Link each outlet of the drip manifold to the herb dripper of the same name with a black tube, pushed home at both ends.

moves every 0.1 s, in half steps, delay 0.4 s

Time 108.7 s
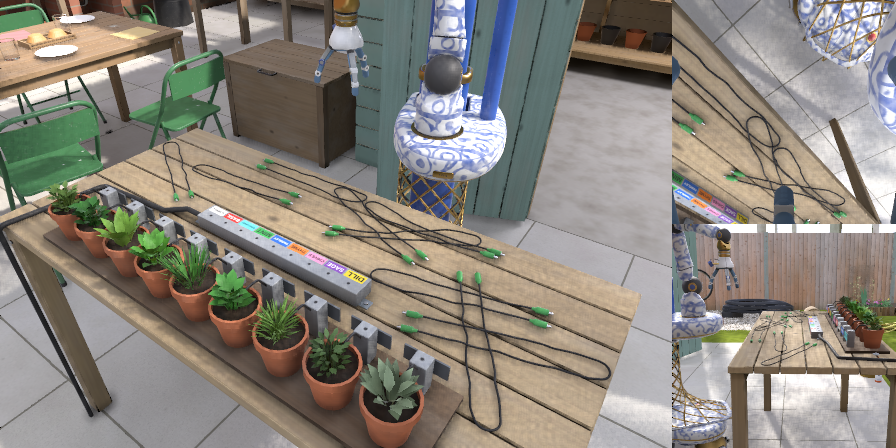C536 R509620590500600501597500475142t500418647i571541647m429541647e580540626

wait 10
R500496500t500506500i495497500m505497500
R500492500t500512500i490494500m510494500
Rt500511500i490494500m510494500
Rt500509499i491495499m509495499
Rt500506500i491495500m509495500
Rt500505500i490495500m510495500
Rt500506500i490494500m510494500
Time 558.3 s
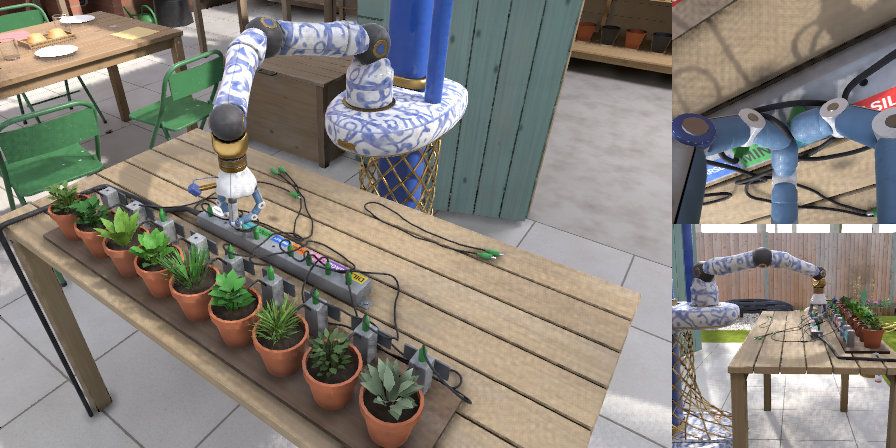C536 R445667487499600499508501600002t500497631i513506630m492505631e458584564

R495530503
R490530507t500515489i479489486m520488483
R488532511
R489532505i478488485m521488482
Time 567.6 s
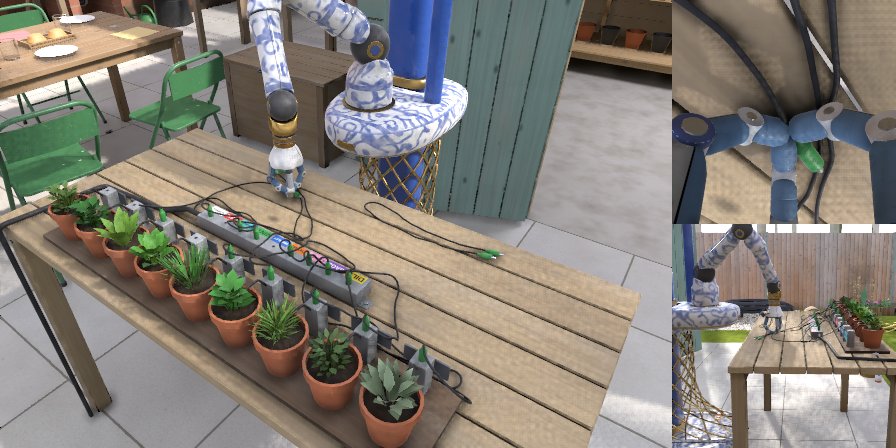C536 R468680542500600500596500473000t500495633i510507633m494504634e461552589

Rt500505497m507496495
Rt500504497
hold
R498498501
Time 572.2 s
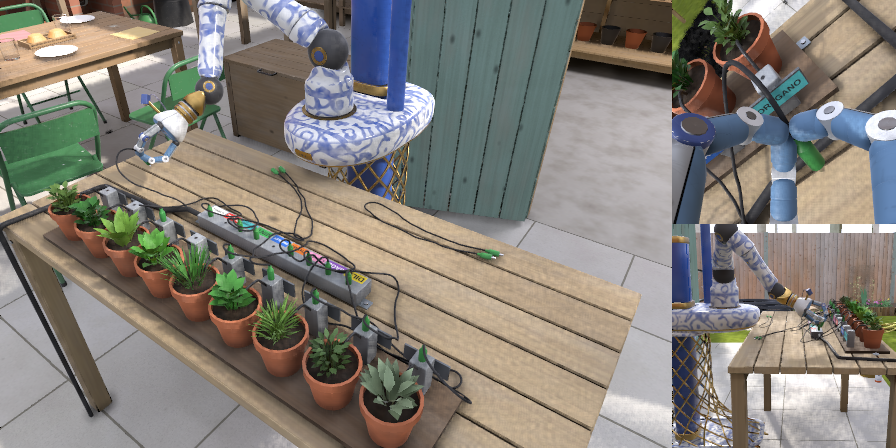C536 R375649538432547444501578563001t500495634i511507634m493504635e431557624

R452418433
R439430416
R432460409i495496496
R440522423t500505496i494496495m508496494
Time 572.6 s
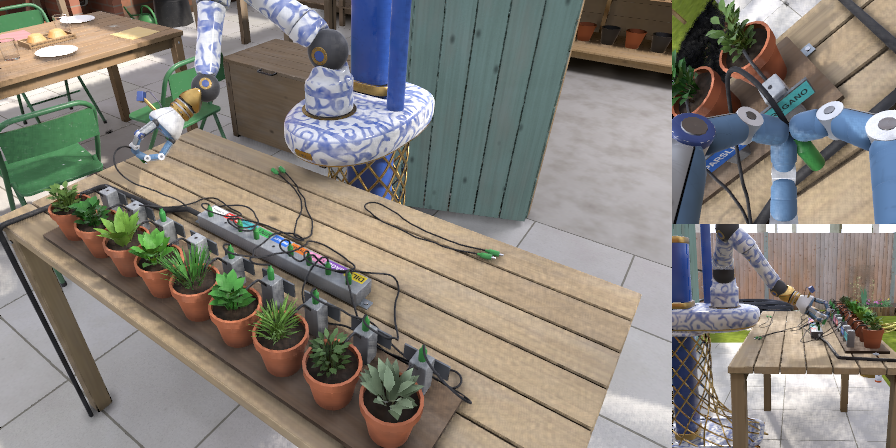C536 R371644534432547444501578563001t500495634i511507634m493504635e433551619

R458576444t500506496i493496495m509495494
R476582470i492495494m509495493
R493558490t500507495m510494492
R501530502m509495493
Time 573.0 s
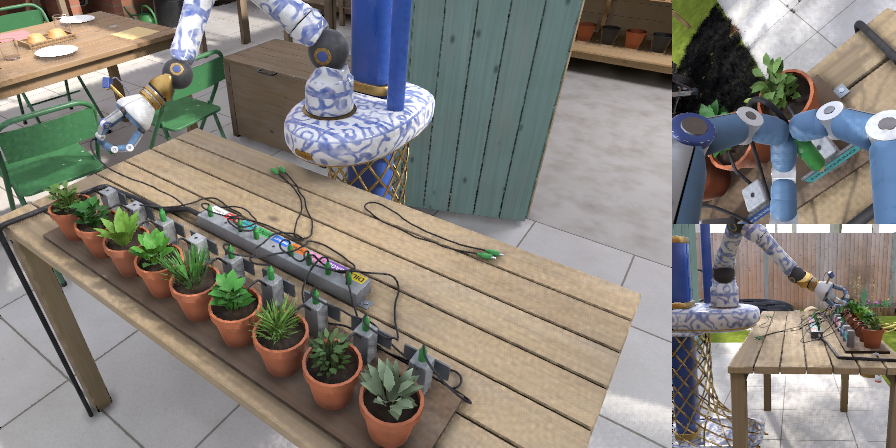C536 R359632519432547444501577563001t500495634i511507634m493504635e432548607

Rt500504497i495497496m507496495
R500502500i495497497
hold
hold
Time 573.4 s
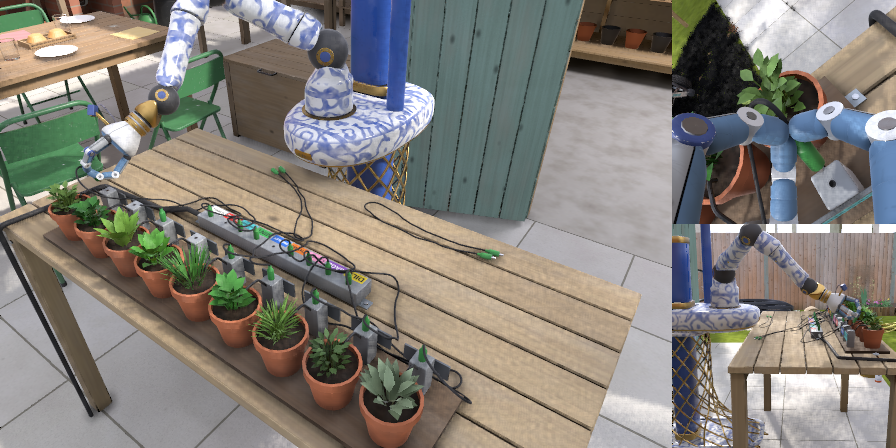C536 R353646511432547444501577563000t500495634i510507634m494503634e423561600

R501500502
R502502503
R505504506
R506506508
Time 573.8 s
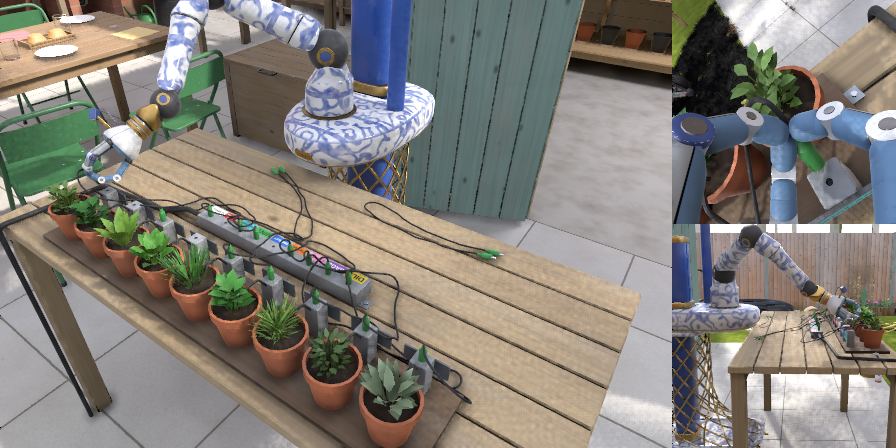C536 R353647511432547444501577563001t500495634i511507634m494503634e422562600

R506508505
R504508502
R503510500
R502510499
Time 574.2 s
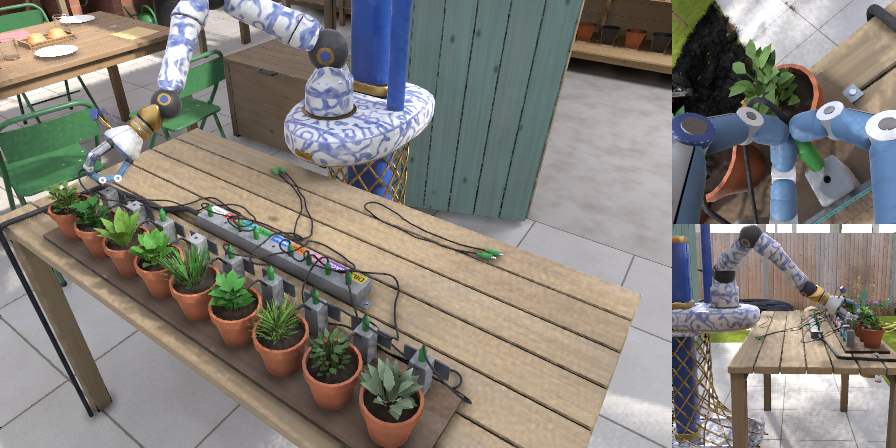C536 R354648512432547444501577563001t500495634i511507634m494503634e422563601

R500508497
R499506498
R499506498
R500508497
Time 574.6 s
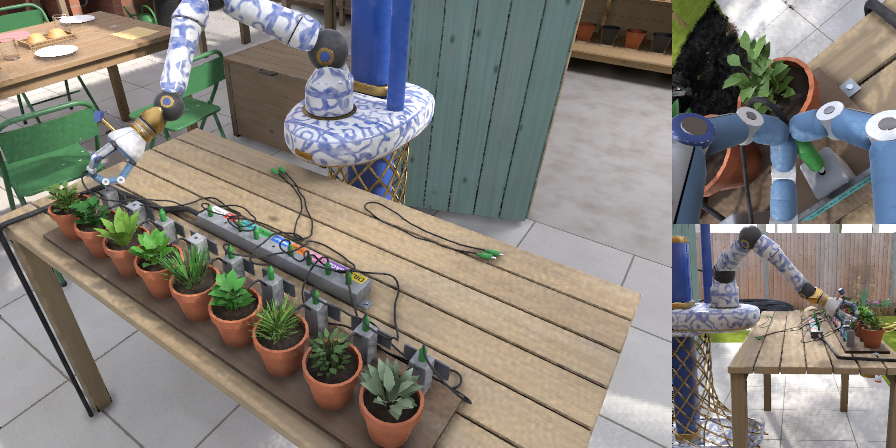C536 R355650512432547444501577563001t500495634i511507634m494503634e421564602

R500508497
R502508499
R502510499t500505497i494497496
R501498502t500507496i493496495m508496494
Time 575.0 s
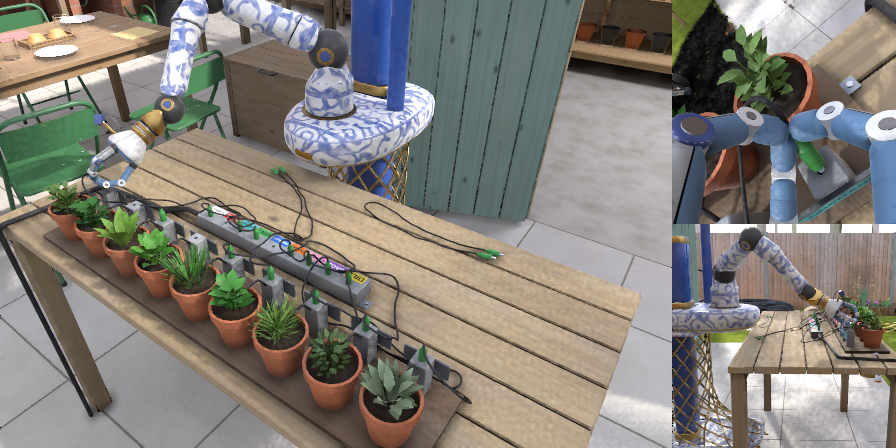C536 R355652512432547444501577563001t500495634i511507634m494503634e420566601

hold
Rt500506496
hold
hold
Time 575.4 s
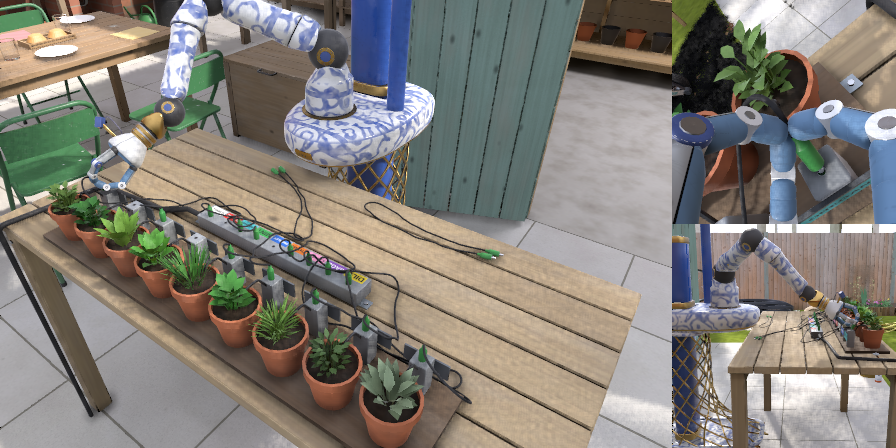C536 R355653511432547444501577563001t500494634i511505634m493503634e420567601

hold
R501502502t500504497i495498496m507497495
hold
R501502502t500505497i494498496m507496495
Ri493497496m508496495
Rt500506496i492497495m508495494
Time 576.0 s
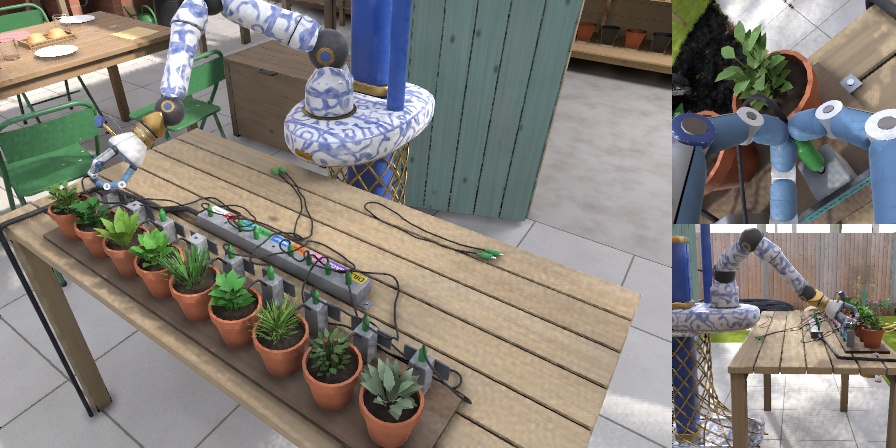C536 R355652512432547444501577563001t500495634i511506634m494503634e420566601

Ri492496494m509495493
R500502500500502497500t500507495i491496494m510495493
R501504502507500490500t500506496i492497495m509495494
R504504502516498481500i493497495m508496494
R507502503520498476500i494498496m508496495
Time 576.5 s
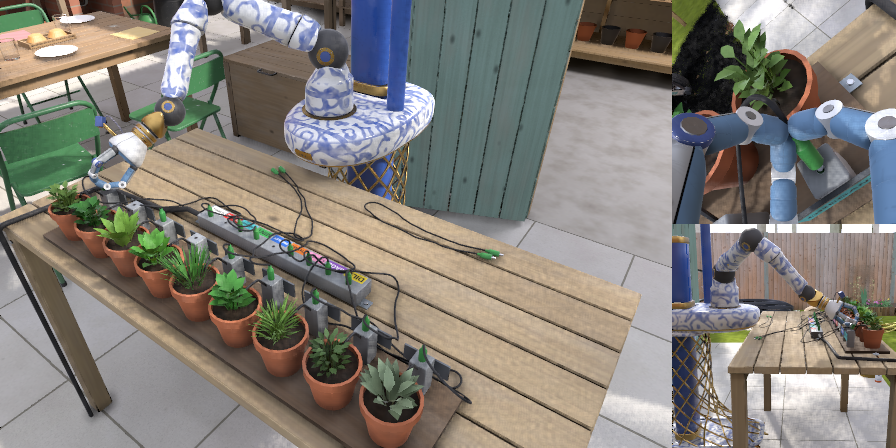C536 R355652512432547444501577563001t500495634i511505634m493503634e420566601

R505502504521496475500t500505497m507497495
R505502504521496475500
R505502504521494475500i494499497
R507502503523492476500m507497496
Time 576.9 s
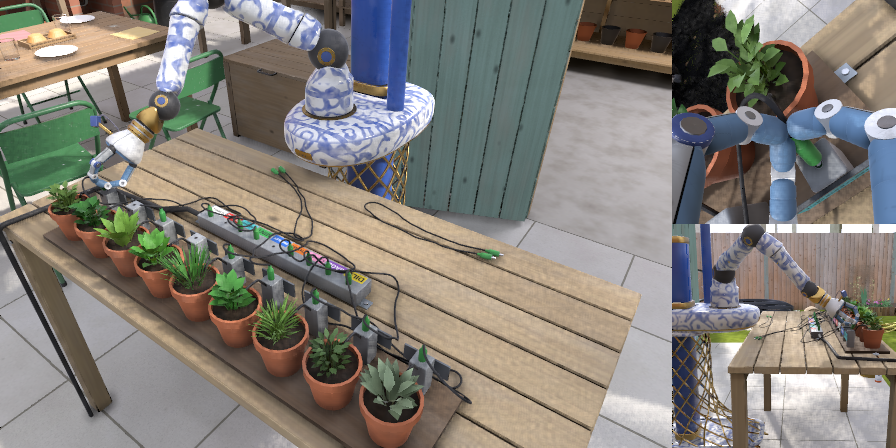C536 R356653512439560448509571570001t500494634i512504633m493503634e424558594

R504502502523492476500
R504502502523492476500i494500497
R504502502524490478500t500505497
R505504504525488477500
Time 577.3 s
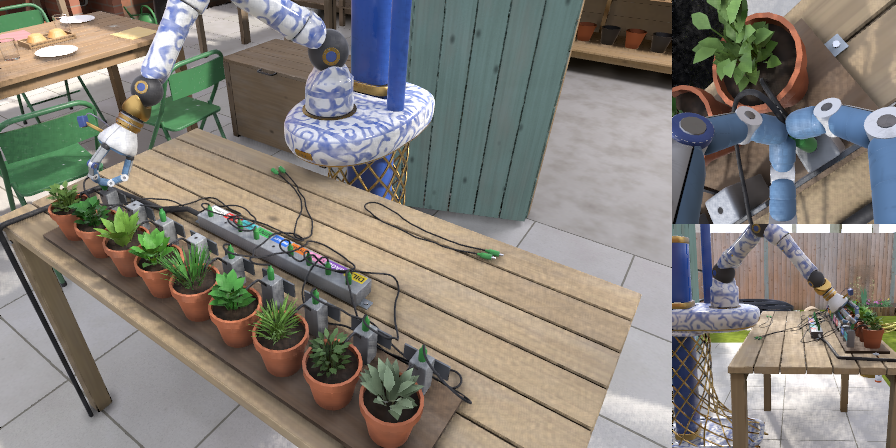C536 R357653513451575455516558580001t500494634i512504633m493503634e431551582

R505506504525488477500
R505508504526486479500
R504510502526484481500
R501514502526484481500m506498496
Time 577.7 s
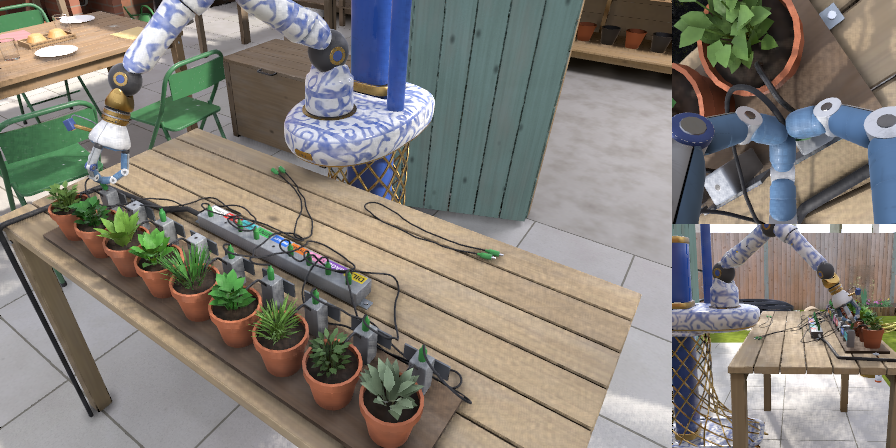C536 R358653514470589467518539590001t500494634i512503633m493503635e439551562

R501514502528482480500
R501516502529480482500i494500498
R502518503527482483500
R502518503516488488500
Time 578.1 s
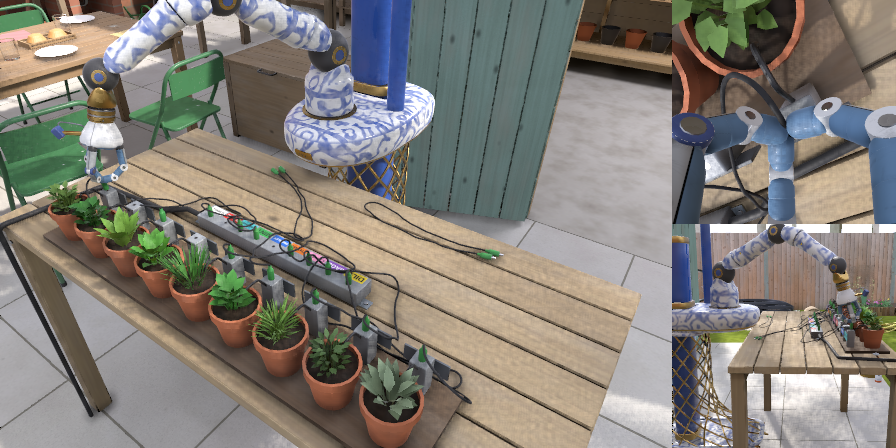C536 R359654514484597480512522597001t500494634i512503633m494501634e437556557

R502516503506496495500
hold
hold
R501516504t500506497i492498498m510498495
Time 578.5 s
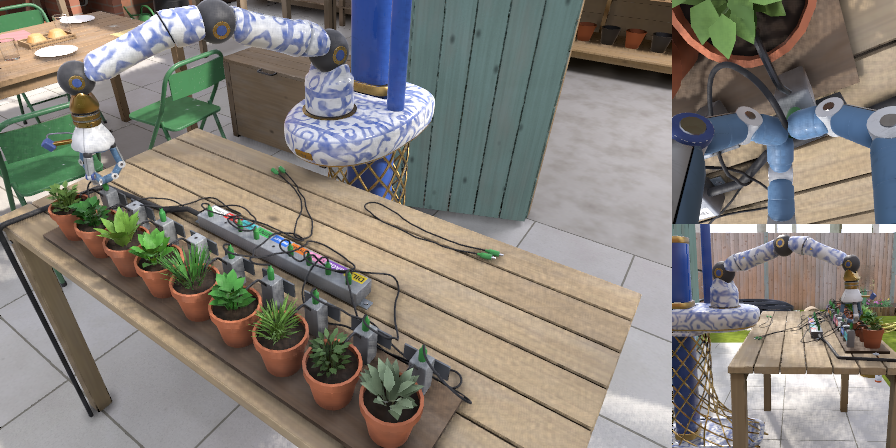C536 R359654515498600497500503600002t500494633i513504632m492501634e432572551

R501518504t500511493i486495492m516494489
R501522504t500512492i484494491m518493487
R501524504t500512491i483493490m518493486
R501528504t500512491i483493490m519493486
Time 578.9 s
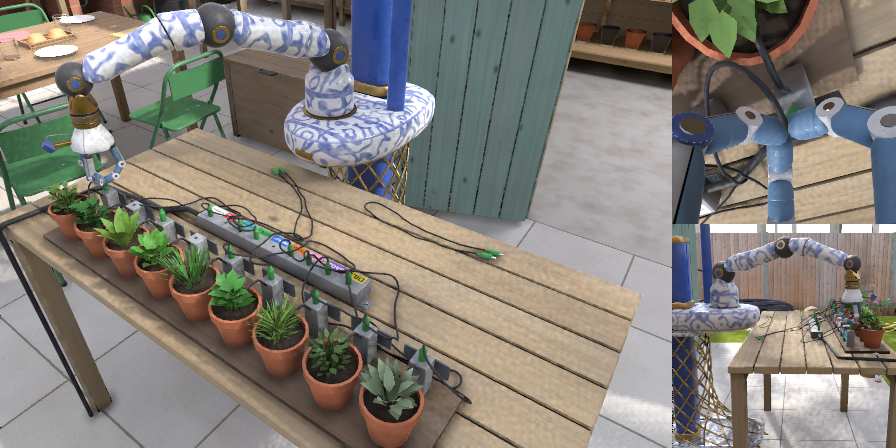C536 R359654515498600498500502600003t500494633i513504632m492502634e432572551

R502530503t500513491i483492489m520493485
R501528502i482492489m520492485
R503528500t500513490i482491488m521492484
Rt500514490i481491488
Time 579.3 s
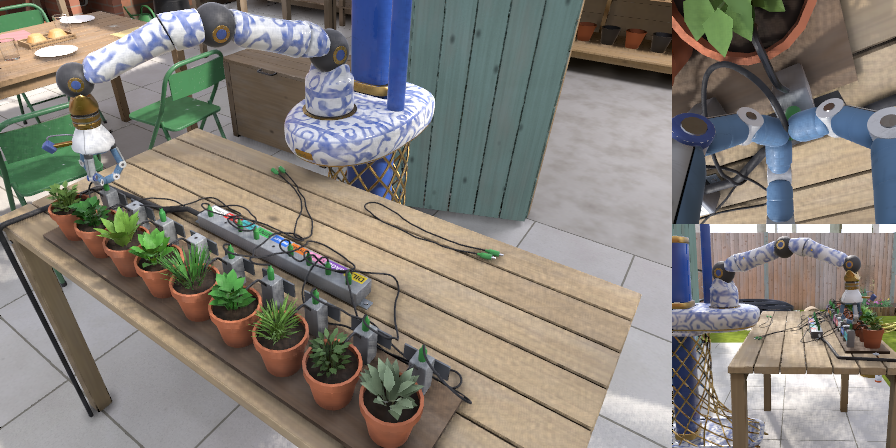C536 R359655515498600498500502600001t500495633i512505631m492501633e432573551

R504528502t500514490i481490488m522492484
Rt500514490i481489488m522492483
Rt500515489i481489487m523492482
R504526502m522491482
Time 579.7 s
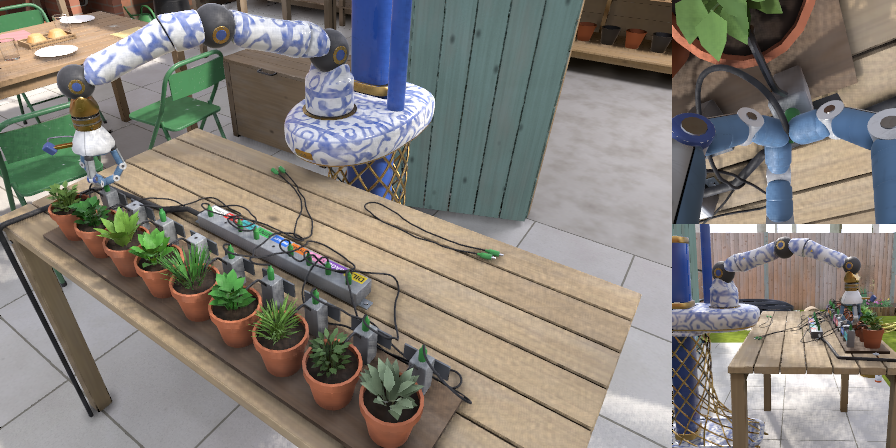C536 R359656515498600498500502600001t500496632i511506630m492500632e432573551

R504520502t500507493i487493492m515495488
R502514503t500492499i500500499m499504497
R501508502t500482501i509506502m488510500
R501500502t500480502i511508504m486511501
R500494500i513508505m488510502
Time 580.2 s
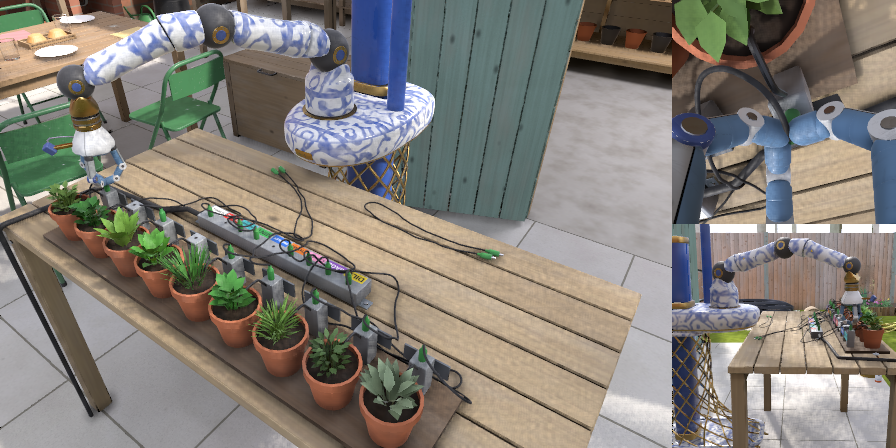C536 R359656515498600498500502600001t500495632i511506630m492500632e432573551

R498490501t500495500i506503502m495506501
R501488502i501500501m499503501
R502486503t500501500i499499500
R506480508
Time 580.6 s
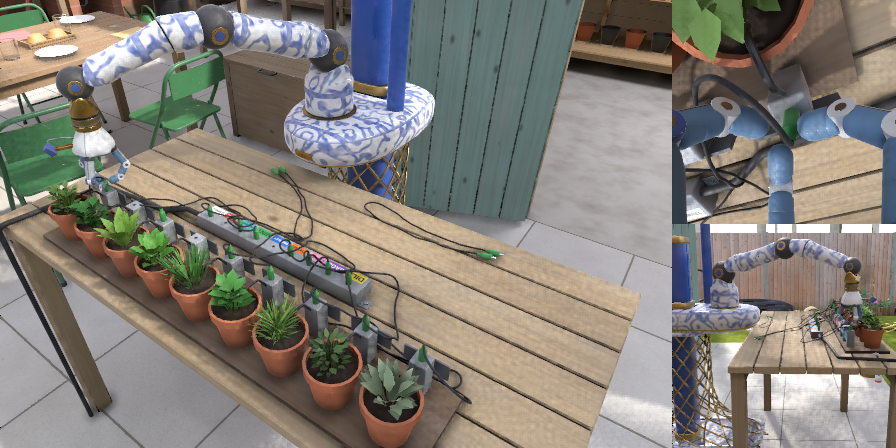C536 R359656516499600498500502600030t500476633i520512632m480509632e431573551

R510472515
R516464518500498500500
R523460528502494499500
R540452552502484499500
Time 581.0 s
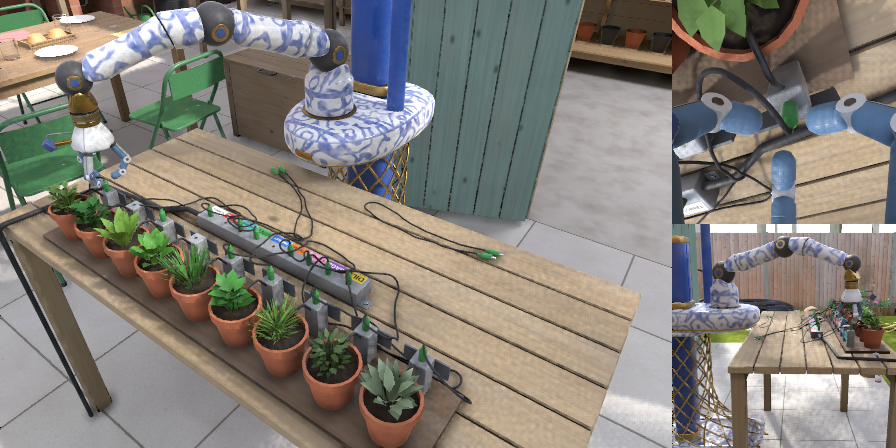C536 R359654516499600498500502600033t500476633i521512633m479512633e432572551

R560450577500470500500
R574464592500464500500
R576482598503462500500
R576500598504460499500
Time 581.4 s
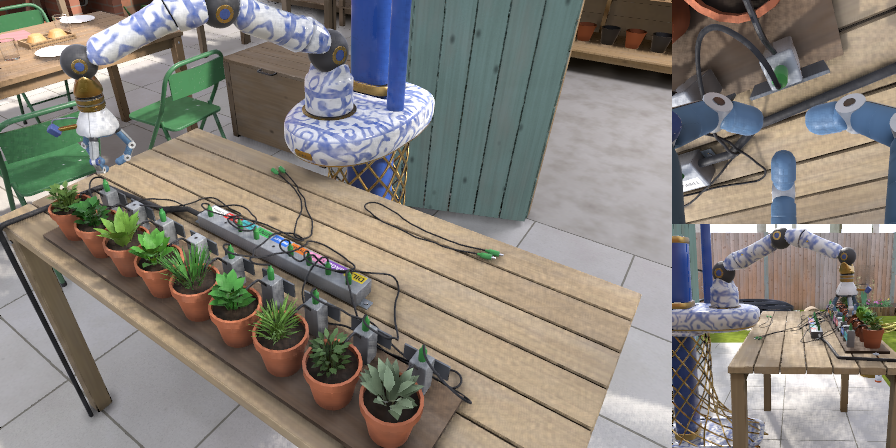C536 R364646522499600499496501600032t500476633i521512633m479512633e436562554

R577512600503460498500
R576522598503460498500
R573530598502460499500
R570540595502462499500
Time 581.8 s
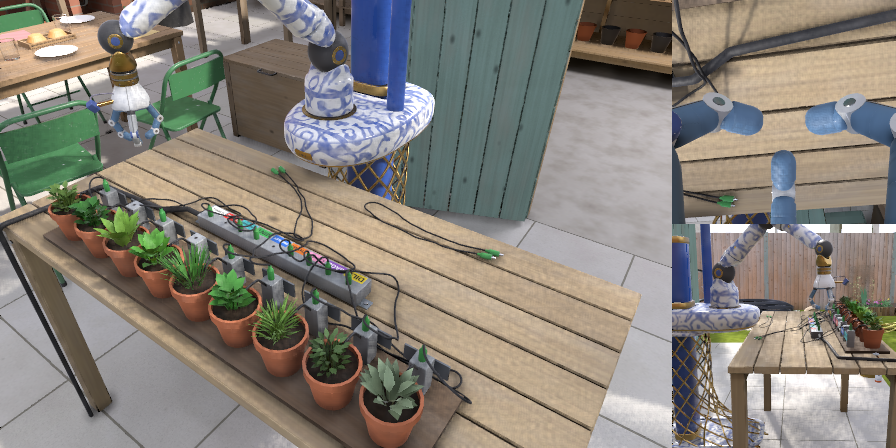C536 R382639544498600499466501594032t500476633i521512633m479512633e451536568

R572548594503462498500
R570556590503462498500
R565564587502464499500
R560576580502466499500
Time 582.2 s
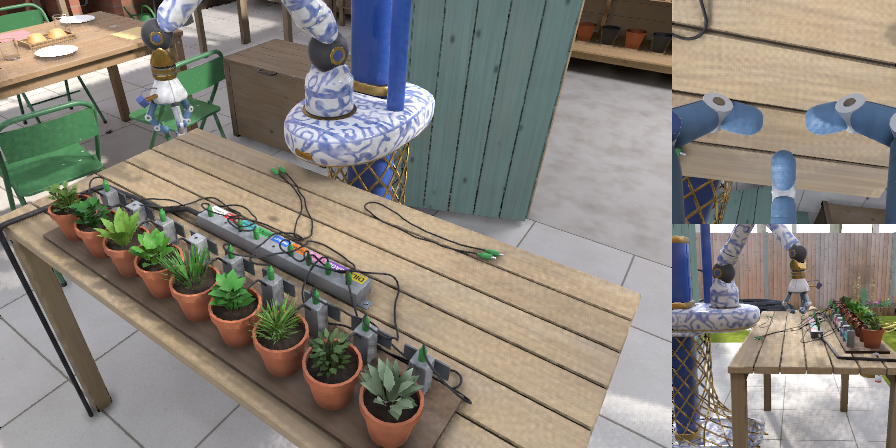C536 R396644563499600498443501582032t500476633i521512633m479512633e457529576

R553582570503468500500e454520535
R534568544503480500500
R515544521
R506522508
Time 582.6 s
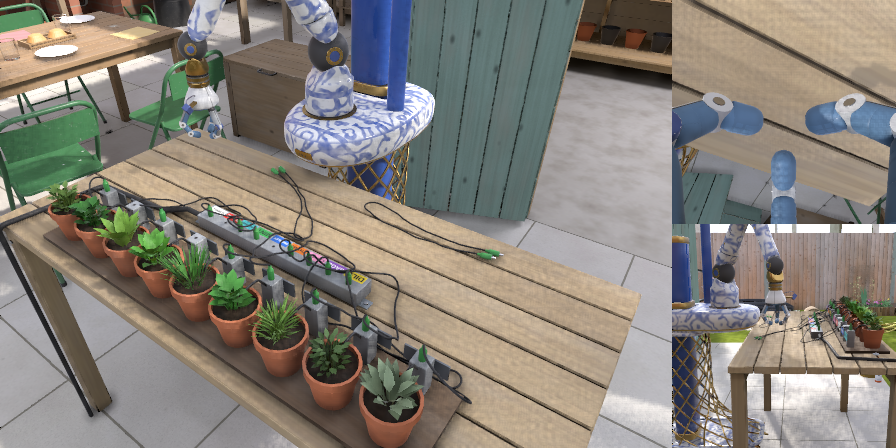C536 R413660584500600499420501561032t500476633i521512633m479512633e457528587

R501508502500500500500
R500500500
hold
hold
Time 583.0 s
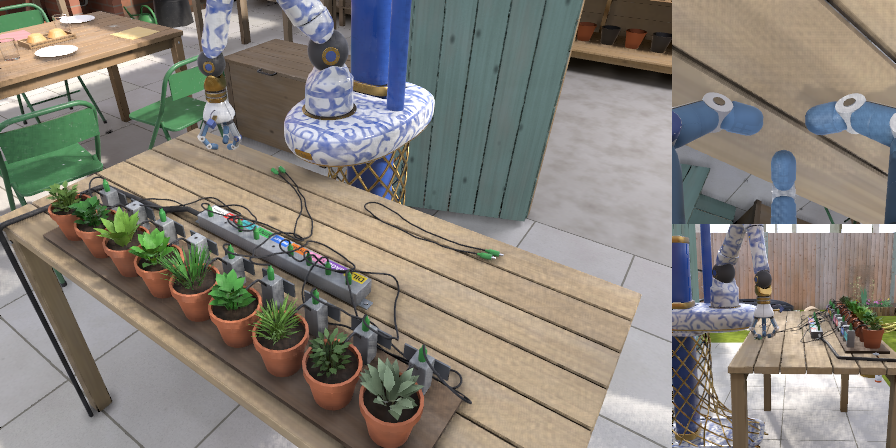C536 R418670590500600500415500553032t500476633i521512633m479512633e450531590

hold
B500502500
B499508500
B497517500
B496525500
B496532500
